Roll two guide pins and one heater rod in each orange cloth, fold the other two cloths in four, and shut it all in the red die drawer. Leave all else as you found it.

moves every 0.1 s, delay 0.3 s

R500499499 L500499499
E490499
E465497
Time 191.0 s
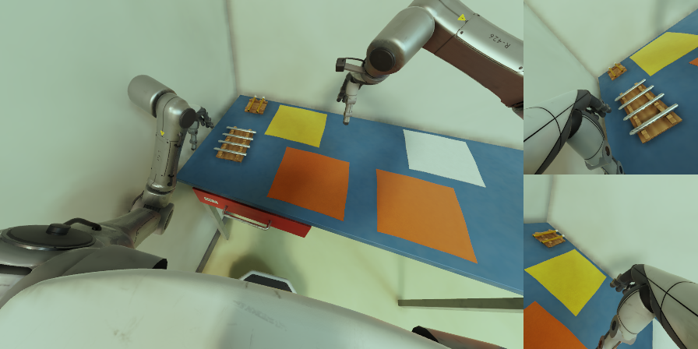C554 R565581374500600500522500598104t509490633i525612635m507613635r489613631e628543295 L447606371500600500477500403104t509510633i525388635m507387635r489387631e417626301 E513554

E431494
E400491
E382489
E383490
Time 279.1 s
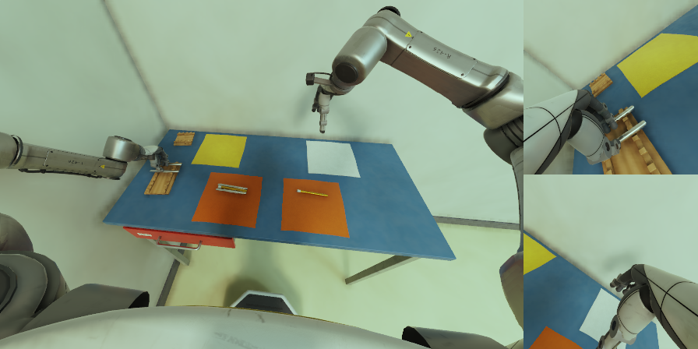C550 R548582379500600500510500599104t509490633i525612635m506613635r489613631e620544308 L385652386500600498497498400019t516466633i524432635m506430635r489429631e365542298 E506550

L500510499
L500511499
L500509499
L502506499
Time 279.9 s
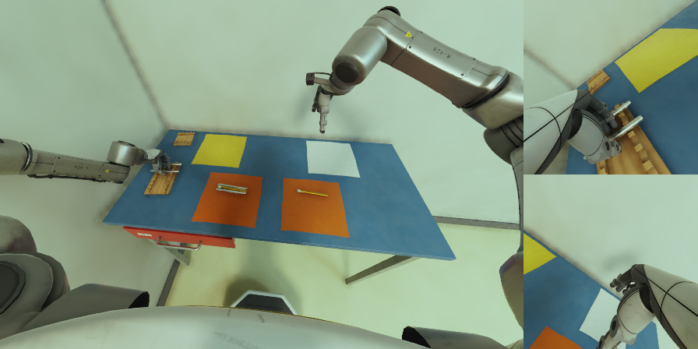C550 R548582379500600500510500599104t509490633i525612635m506613635r489613631e620544308 L385657386500600498497498400024t515469634i525429635m506429636r489429631e365548298 E506550

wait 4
L502498499
hold
hold
hold
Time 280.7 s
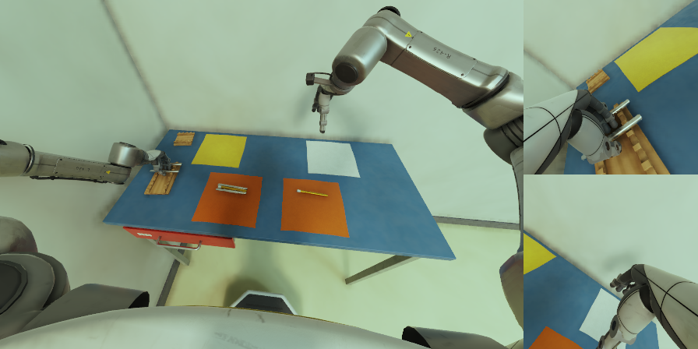C550 R548582379500600500510500599104t509490633i525612635m506613635r489613631e620544308 L385658386500600498497498400024t515469634i525429635m506430636r489429631e365549298 E506550

Lt501495500i500503500m500504500r500503500
Lt501494500i500505500m500506500r500505500
Lt501494500r500505500
Lt501495500i500505500m500506500r500505500
Lt501495500i500505500m500506500r500505500
Lt500500499i500505500m500506500r500505500
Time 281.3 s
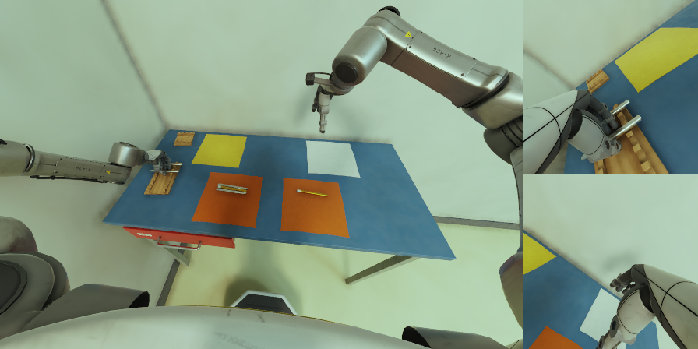C550 R548582379500600500510500599104t509490633i525612635m506613635r489613631e620544308 L385658386500600498497498400017t516466635i525432635m506433636r489431631e365549298 E506550

Lt500500499i500505500m500501499r500505500
Lt501493498i499502499m500503498r500506500
Lt502484496i499504498m500503498r500505500
Lt503477493i498507497m500506498r500504499
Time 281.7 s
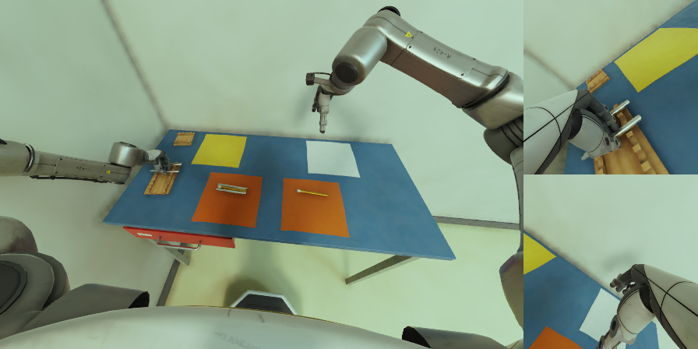C550 R548582379500600500510500599104t509490633i525612635m506613635r489613631e620544308 L385658386500600498497498400009t516463635i525437636m506438637r489437631e365548298 E506550

Lt503477492i498510496r500504498
Lt502478492m499506497r500505498
Lt502479492
Lt502478492r500504498
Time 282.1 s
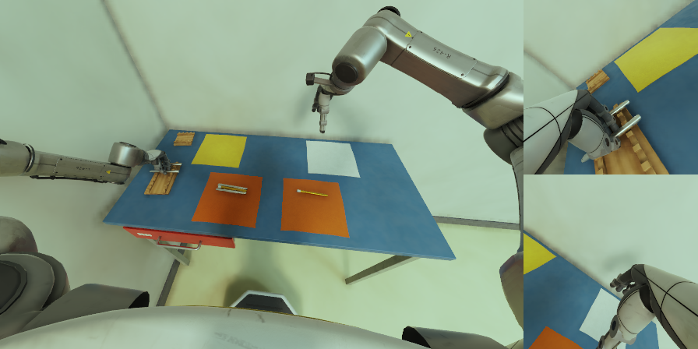C550 R548582379500600500510500599104t509490633i525612635m506613635r489613631e620544308 L385658386500600498497498400007t516462635i525438635m507439636r489441632e365548298 E506550

Lt502478492
L501496498t502479492
L501490498t502479492
L502484498t502479492
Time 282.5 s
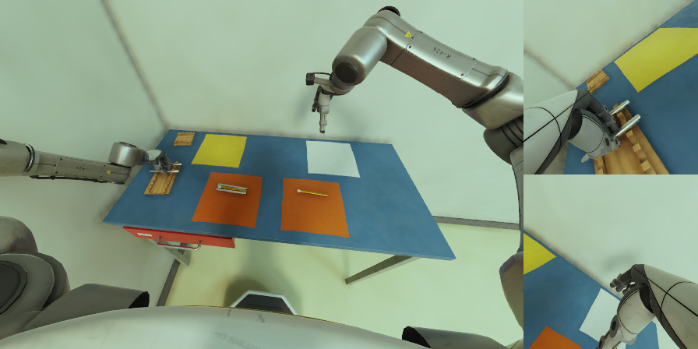C550 R548582379500600500510500599104t509490633i525612635m506613635r489613631e620544308 L385658386500600498497498400007t516462635i524439635m506439635r489441632e365549299 E506550

L506480498t502479492r500501499
L517478495t501480493r500501500
L535476491t501480493i499511496e507477507
L546481489t501481493r500500501e509482510
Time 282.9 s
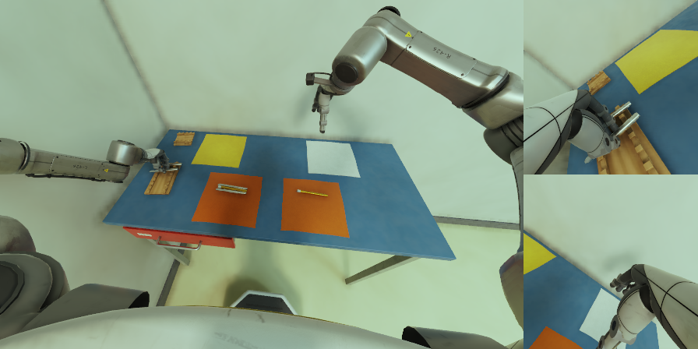C550 R548582379500600500510500599104t509490633i525612635m506613635r489613631e620544308 L385655386500600499497499400006t517461634i524438635m506439635r489444630e365546298 E506550

L548490488500501500500t501481493r500501500e511493514
L548497488500502500500t501481493
L548499488t500488495m500503499
L550500487499501500500t500489495r500501500
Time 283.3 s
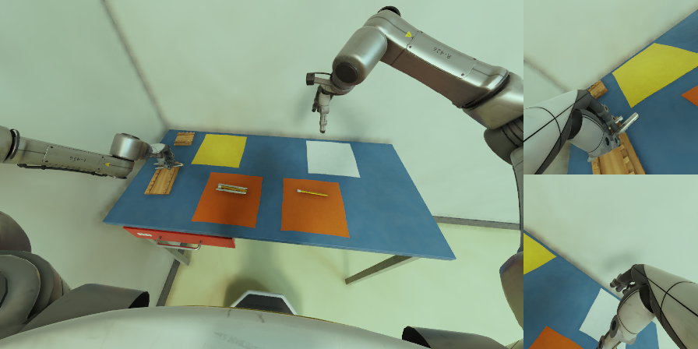C550 R548582379500600500510500599104t509490633i525612635m506613635r489613631e620544308 L398646383500600499497499400006t517460634i525438635m506439635r489444631e366537299 E506550

L551499487500502500500t499506503i500499501m501499502r500500501e519503522
L553499487500502500500t499504503i500501501m501501502
L554499487i500502501
L554499487500501500500t500499501i500504500
